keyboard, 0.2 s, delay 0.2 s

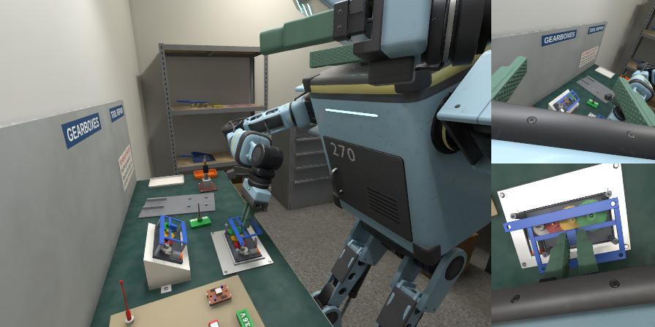R -10 386 637, -32 94 -11, -31 0 95, 11. L 64 -39 305, -79 7 61, 61 6 79, 110. Base. Camera 460, -1 30 95, 100 2 0

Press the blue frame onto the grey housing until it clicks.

R> a8 f4 s2 x10
